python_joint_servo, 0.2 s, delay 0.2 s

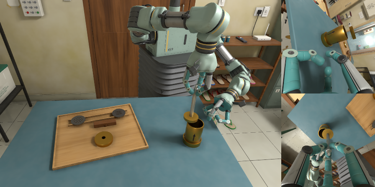R joints 118 23 -110 57 -105 119 -16, 608 -213 1048, -1 0 -100, -99 -12 1, 7, tips 0 -10 146, 11 7 146, -10 6 146. L joints 50 22 -55 93 -115 46 -37, 577 -82 856, 32 -88 -34, 12 -32 94, 9, tips 0 0 147, 16 -9 108, -16 -10 109. Torso joints 266. Base. Camera 1060 -595 1402, -78 30 -55, 35 94 1
right.servo_j([2.053, 0.396, -1.927, 0.992, -1.825, 2.082, -0.282])
right.gripper.move(0.007)
right.move_thumb(0.000, -0.010, 0.146)
right.move_index(0.011, 0.007, 0.146)
right.move_middle(-0.010, 0.006, 0.146)
left.servo_j([0.870, 0.388, -0.953, 1.629, -2.004, 0.801, -0.648])
left.gripper.move(0.009)
left.move_thumb(0.000, 0.000, 0.147)
left.move_index(0.016, -0.009, 0.108)
left.move_middle(-0.016, -0.010, 0.109)
torso.move(0.266)
base.move(0.000, 0.000, 0.000)

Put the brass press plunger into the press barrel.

right.servo_j([2.031, 0.319, -1.935, 0.889, -1.809, 2.072, -0.470])
right.gripper.move(0.013)
right.move_thumb(0.000, 0.010, 0.134)
right.move_index(-0.014, -0.009, 0.127)
right.move_middle(0.015, -0.009, 0.127)
left.servo_j([0.870, 0.389, -0.952, 1.632, -2.004, 0.800, -0.647])
left.move_thumb(0.000, -0.001, 0.146)
left.move_index(0.016, -0.009, 0.109)
